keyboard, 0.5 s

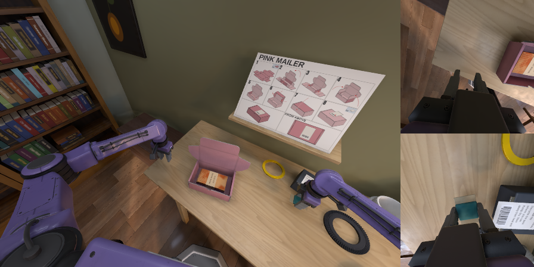R 469 689 228, 0 100 0, 55 0 83, 46. L -185 613 423, 0 100 0, 94 0 -34, 35. Base. Camera 768, 0 71 70, 100 0 0

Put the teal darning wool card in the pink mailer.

R> r4 x10
